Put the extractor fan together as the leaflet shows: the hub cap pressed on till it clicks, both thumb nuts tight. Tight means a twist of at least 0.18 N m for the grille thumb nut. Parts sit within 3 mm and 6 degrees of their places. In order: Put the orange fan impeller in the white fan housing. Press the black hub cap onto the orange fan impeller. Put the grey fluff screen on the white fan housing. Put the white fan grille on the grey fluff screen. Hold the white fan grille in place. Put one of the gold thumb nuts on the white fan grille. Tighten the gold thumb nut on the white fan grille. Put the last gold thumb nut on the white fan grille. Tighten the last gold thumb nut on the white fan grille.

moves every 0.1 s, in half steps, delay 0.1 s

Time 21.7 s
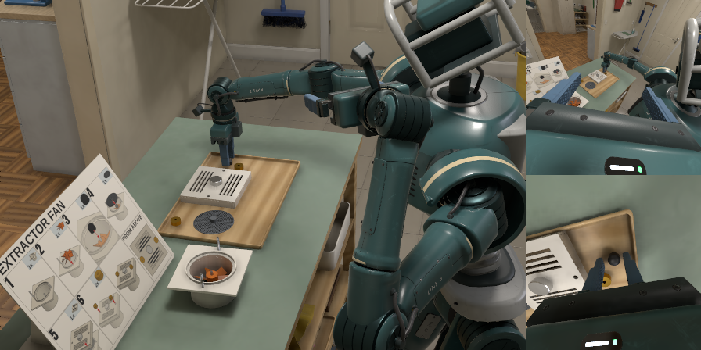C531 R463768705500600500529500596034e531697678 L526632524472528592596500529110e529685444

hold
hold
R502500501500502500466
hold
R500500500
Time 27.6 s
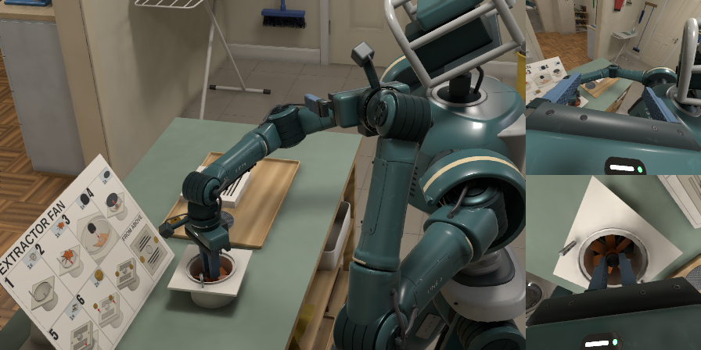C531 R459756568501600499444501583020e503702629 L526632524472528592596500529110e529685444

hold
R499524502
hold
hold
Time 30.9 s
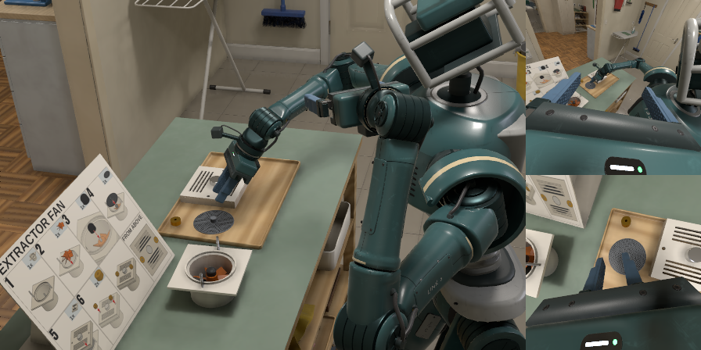C531 R460747630441580489482500598031e547696687 L526632524472527592596500529110e529685444

R501546516
R499526504500502500500
R502512501500502500500
hold
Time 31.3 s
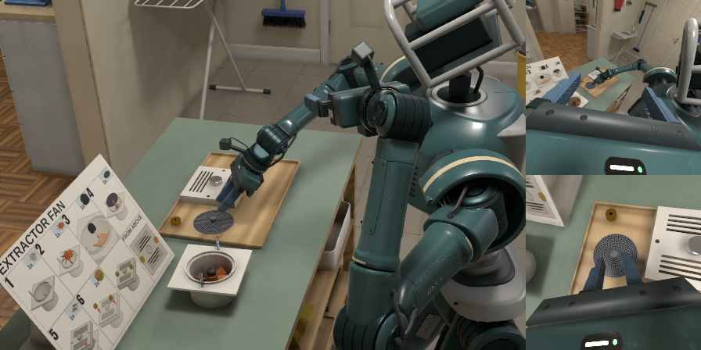C531 R460757635437577492488500599031e550698687 L526632524472528592596500529110e529685444

hold
hold
hold
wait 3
R488510499
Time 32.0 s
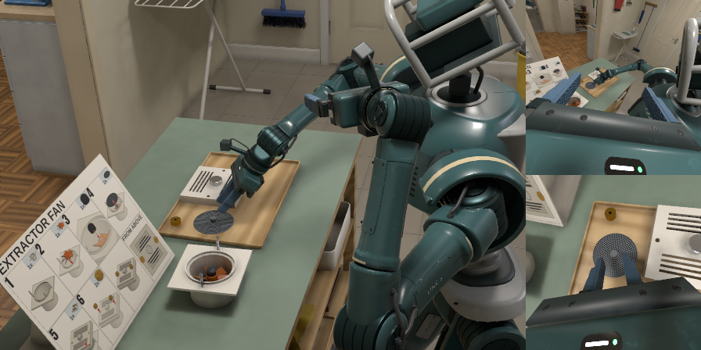C531 R461758635436577493488500599031e550699687 L526632524472528592596500529110e529685444

R478518496
R475526497
R478528496
R482530497
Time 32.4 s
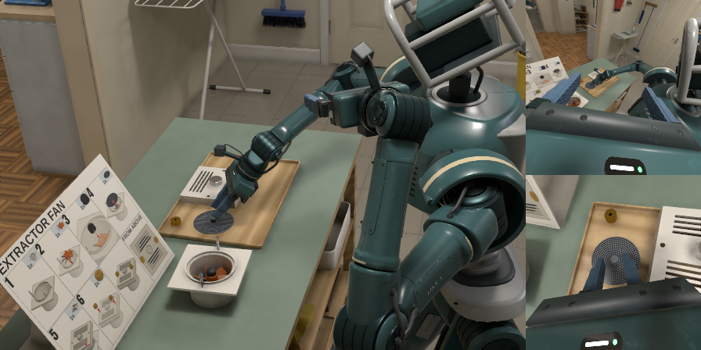C531 R456762634437577493488500599031e547701685 L526632524472528592596500529110e529685444

R488526499e487508491
R496516499
hold
R500500500
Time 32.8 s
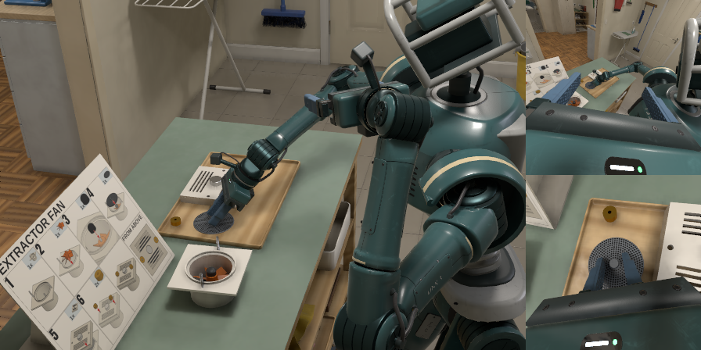C531 R454766634436577493488500599031e545704683 L526632524472528592596500529110e529685444

R500500500500500500469
hold
R500500500
hold
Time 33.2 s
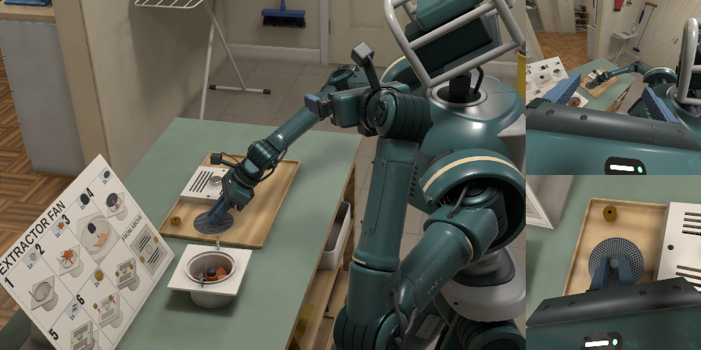C531 R454766634436577493488500599015e545704683 L526632524472528592596500529110e529685444

hold
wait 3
R500482500
R500462500
R499438494500498500500
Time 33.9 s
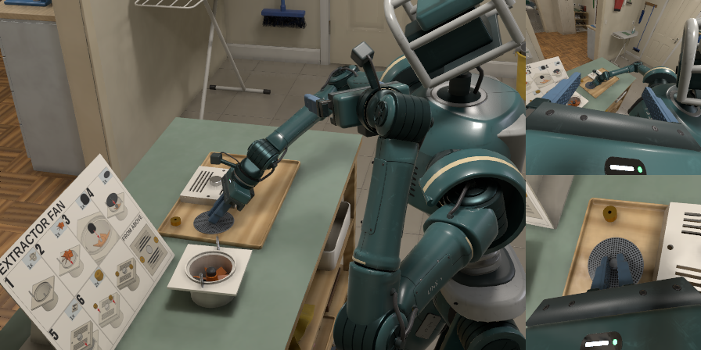C531 R454765634436577493488500599015e545703684 L526632524472528592596500529110e529685444

R498420486500496500500
R501412468501492498500
R502414447500490500500
R503432425500490500500
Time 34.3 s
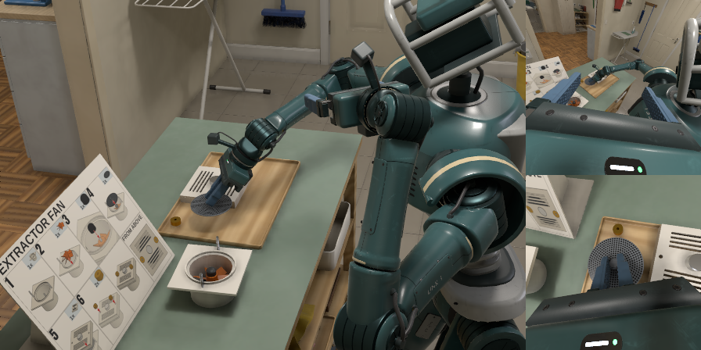C531 R454749630437577491485500599015e544698685 L526632524472528592596500529110e529685444

R505450409500488500500e451504472
R506468400500488500500
R507480396500488500500
R508492394498488499500
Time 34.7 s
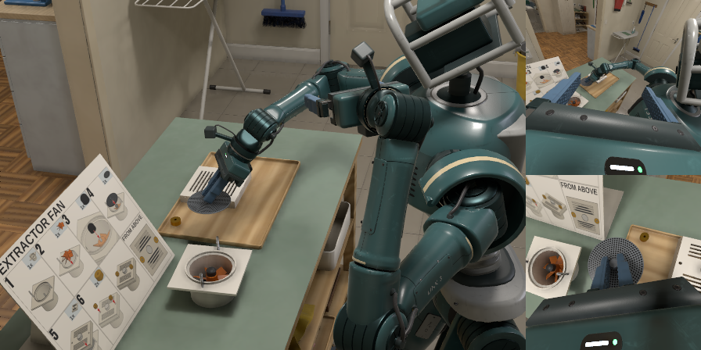C531 R455737612438577486477499597015e535699679 L526632524472528592596500529110e529685444

R506496393500486500500
R508498394500486500500
R507500396499488502500e450514433
R508500397499488502500
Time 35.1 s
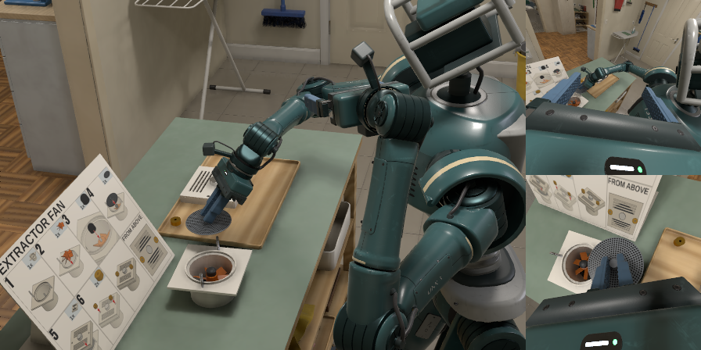C531 R456736589440577480467500595015e523704667 L526632524472528592596500529110e529684444

R506500410500490500500
R506508435498492499500
R503514462
R502514484499498502500
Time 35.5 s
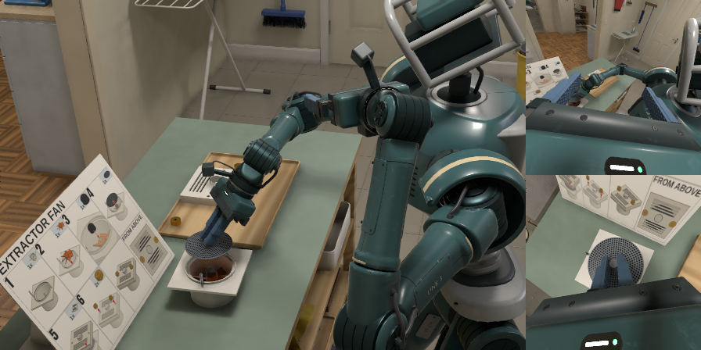C531 R458737570442577475461500592015e514707653 L526632524472528592596500529110e529685444

R501508496
hold
R500502500
hold
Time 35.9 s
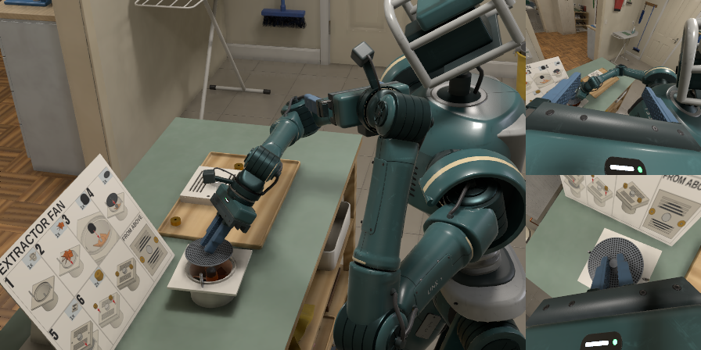C531 R458739568441577474460500592015e514708652 L526632524472528592596500529110e529685444

hold
hold
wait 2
R500518500
R500536503
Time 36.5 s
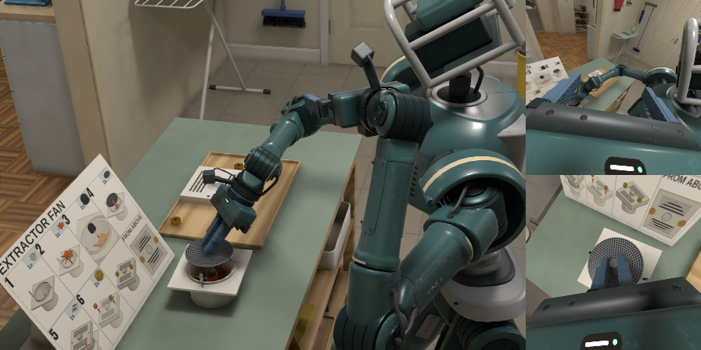C531 R458739568441577474460500592015e514708652 L526632524472528592596500529110e529685444

R502544501
R499540502
R500532500
R502524501
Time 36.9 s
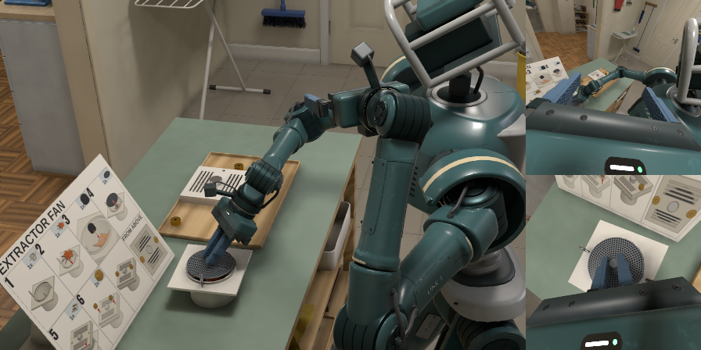C531 R458748568441577474460500592015e516712652 L526632524472528592596500529110e529685444

R500512500
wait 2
R500504500
R500504500501500498515
hold
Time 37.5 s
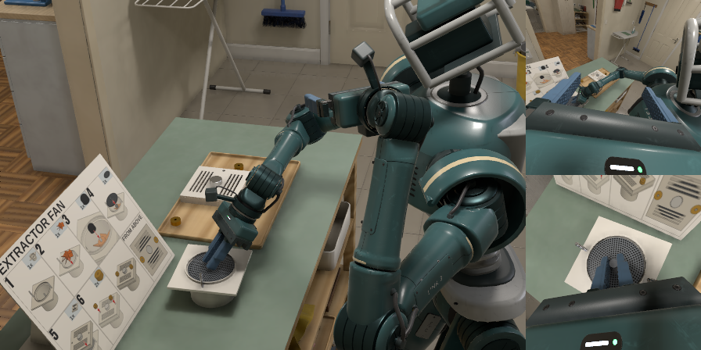C531 R458750568441577474460500592015e517713652 L526632524472528592596500529110e529685444

hold
R500502500
R501498498
R504482501
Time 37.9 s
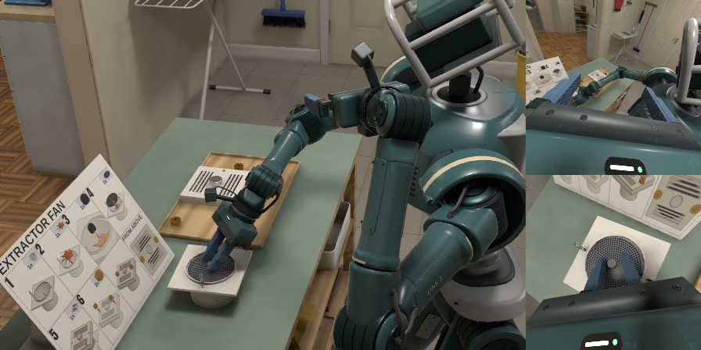C531 R458750568442577474460500592029e517713652 L526632524472528592596500529110e529685444

R508462506500500500518
R511440525
R513432549500504500500e505460544
R509450579500506500500
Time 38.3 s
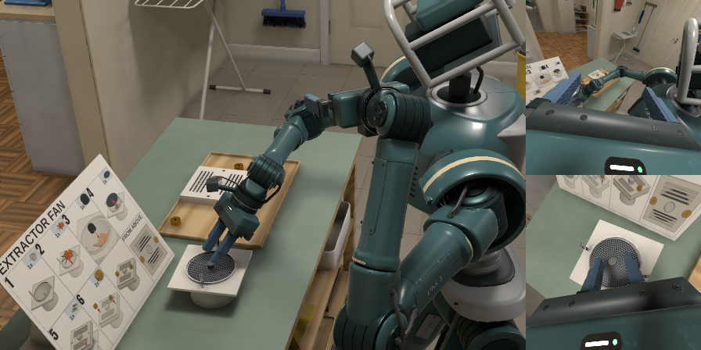C531 R459743570442577474460500592041e517710654 L526632524472527592596500529110e529685444

R504480600500508500500
R499498613500508500500
R498502615501508498500
R497504612501508498500
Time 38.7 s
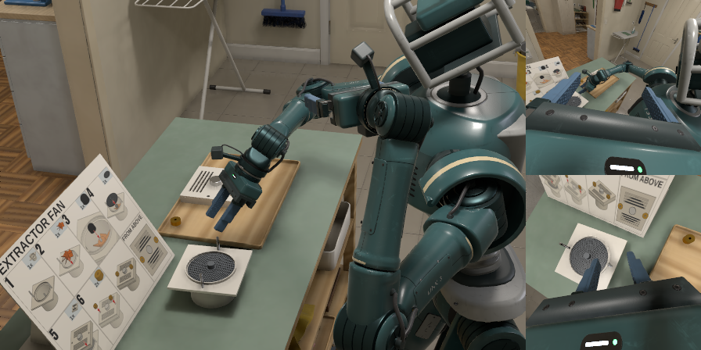C531 R461736590440577478465500594048e526704670 L526632524472527592596500529110e529685444

R499504613500508500500
R499506616500508500500
R498504615500510500500e569454551
R497506612501510498500
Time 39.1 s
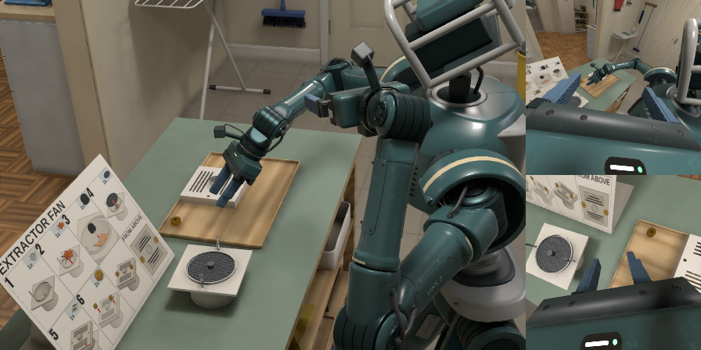C531 R461737615439577481470500596048e541697684 L526632524472527592596500529110e529685444

R497508612501508498500
R498512615500508500500
R498514610500510500500
R498518610501510498500
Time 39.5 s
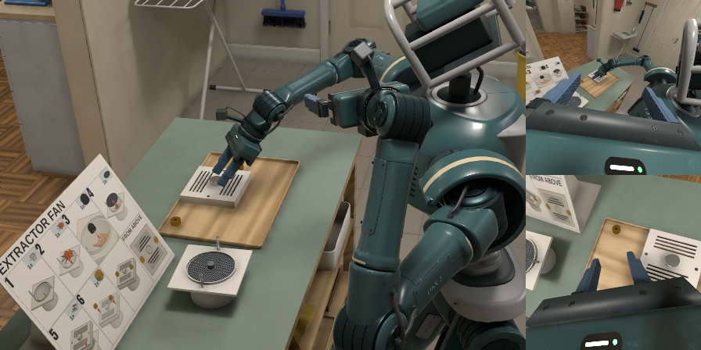C531 R461739640438577485477500597048e555688692 L526632524472527592596500529110e529685444

R498524610501510498500
R500536602500510500500
R499546589500510500500
R501546560500508500500
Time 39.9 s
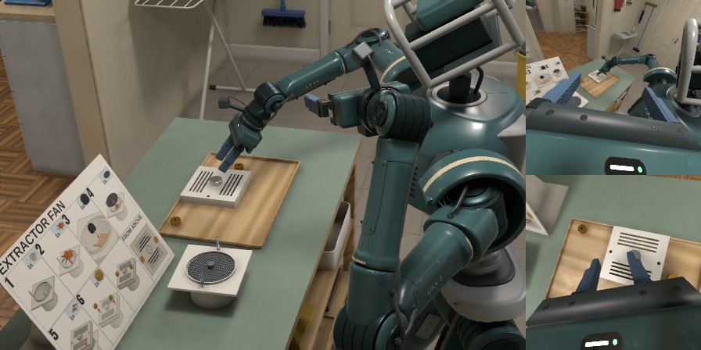C531 R461744663438578490484500599048e563683694 L526632524472527592596500529110e529685444

R502538528
R501524508
R500512503
hold
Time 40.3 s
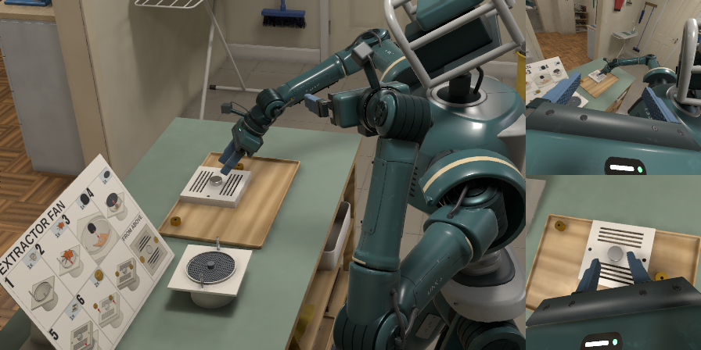C531 R461752672437578492488500599048e563684694 L526632524472528592596500529110e529685444

hold
hold
R498500499
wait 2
R500500500500502500500
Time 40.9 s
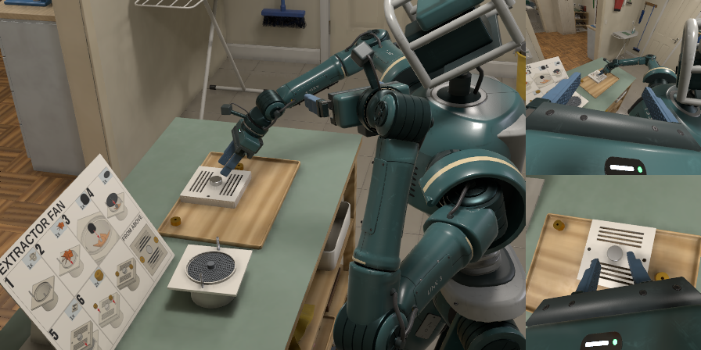C531 R461753672437578492488500599048e563684694 L526632524472528592596500529110e529685444

hold
hold
R490508500
R480518500
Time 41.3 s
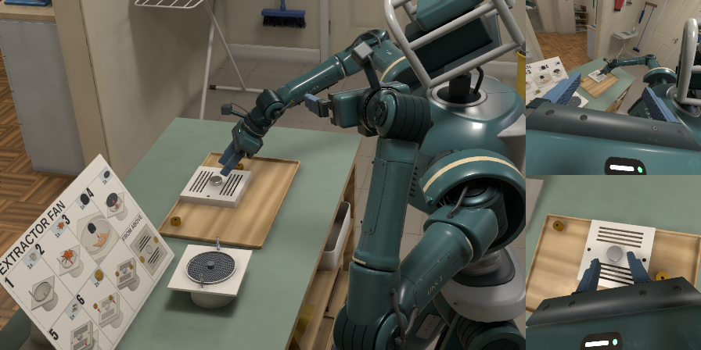C531 R460753672437578493489500599048e563684694 L526632524472528592596500529110e529685444

R474526498
R477530498
R483530500
R488526499
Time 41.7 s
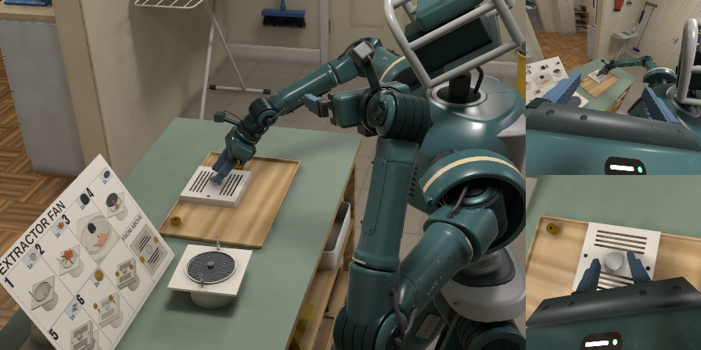C531 R455758671437578493488500599048e559689692 L526632524472528592596500529110e529685444

R496514499
hold
hold
R500500500500500500460
R500500500500500500460
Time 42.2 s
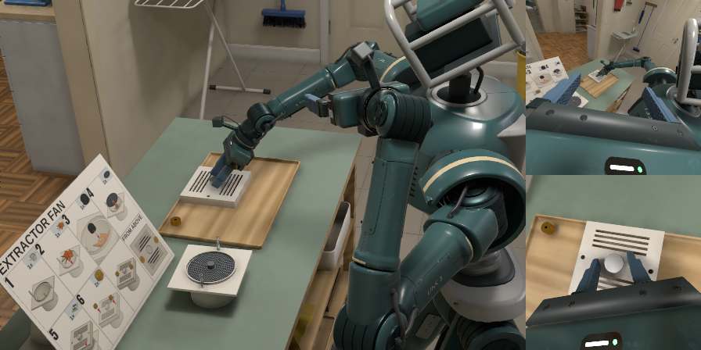C531 R454761671437578493489500599048e557691691 L526632524472528592596500529110e529685444

R500500500500500500460
R500500500500500500466
hold
hold
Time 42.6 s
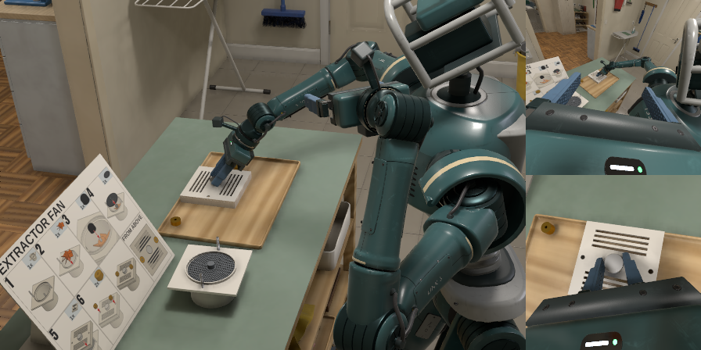C531 R454761671437578493488500599033e557691691 L526632524472528592596500529110e529685444

R499484502
R499464502
R498436499
R500416490500498500500
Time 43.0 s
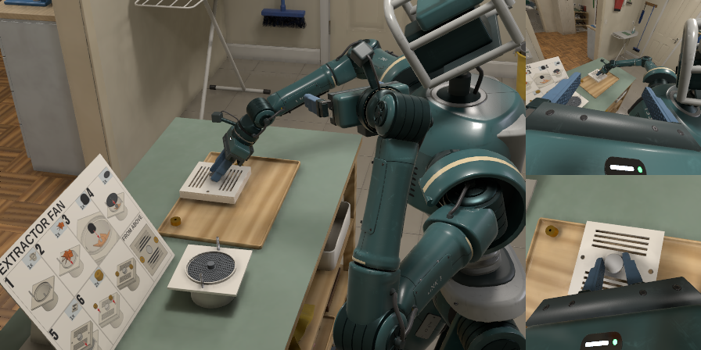C531 R454756672437578493489500599033e557690692 L526632524472528592596500529110e529685444

R502412474
R500414453500498500500
R501432431502498501500
R502450412e479502495
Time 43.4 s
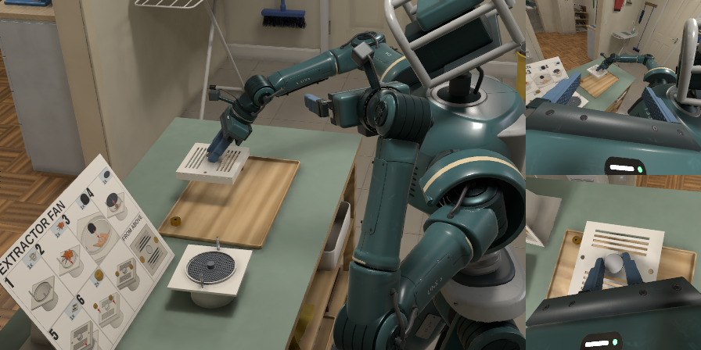C531 R455737664437578492487500599033e559685693 L526632524472528592596500529110e529685444

R504474404500498500500e465508490
R504488399500496500500
R504496396500496500500
R504498396
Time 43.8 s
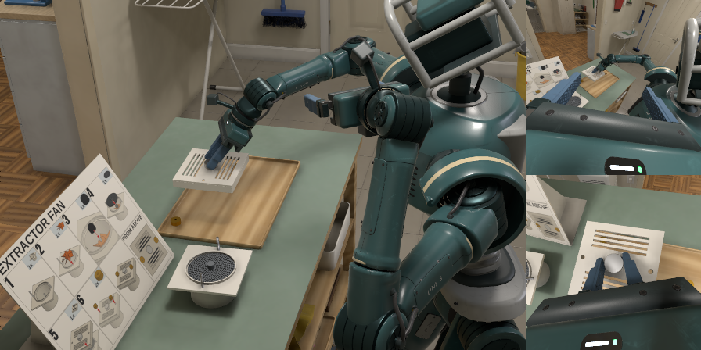C531 R455732643438578491485499599033e553687691 L526632524472528592596500529110e529685444

R506498398499496502500
R504498396
R505500395
R506500398500498500500e435526450
